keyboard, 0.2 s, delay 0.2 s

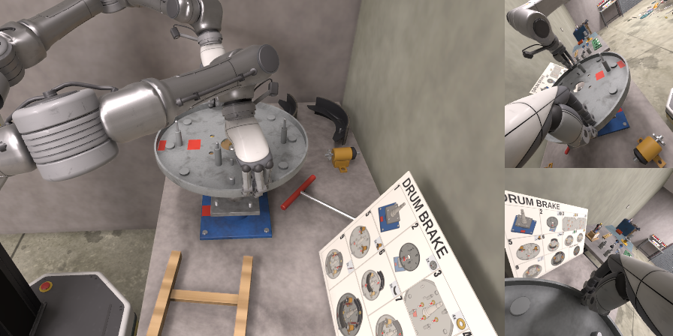R 11 536 563, -1 100 0, 32 0 -95, 0, tips 17 44 134, 25 56 135, 9 57 135, -12 55 131. L -105 538 907, 0 100 -1, -32 1 95, 0, tips 17 -42 134, 25 -56 136, 6 -56 134, -11 -59 132. Base. Camera 804, 0 65 76, 100 0 0

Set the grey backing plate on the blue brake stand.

R> f33 L> f33
